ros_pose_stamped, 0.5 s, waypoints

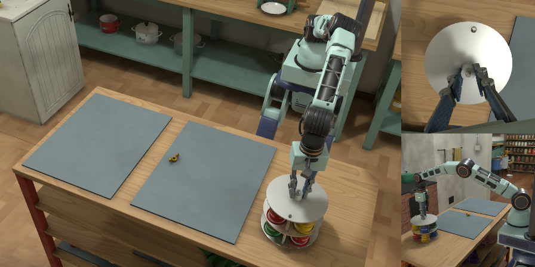R 677 115 979, 0 0 -100, 38 -93 0, 25. Base. Camera 1590 157 1999, -68 -28 -68, -40 92 3
pose: {position: {x: 0.6770, y: 0.1154, z: 0.9790}, orientation: {x: 0.981, y: 0.193, z: 0.002, w: 0.000}}
gripper: {position: 0.0255}
base: {forward: 0.0000, left: 0.0000, turn_left: 0.000}

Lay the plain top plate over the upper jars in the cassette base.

pose: {position: {x: 0.6770, y: 0.1154, z: 0.9790}, orientation: {x: 0.981, y: 0.193, z: 0.001, w: 0.001}}
gripper: {position: 0.0450}
base: {forward: 0.0000, left: -0.0003, turn_left: 0.000}
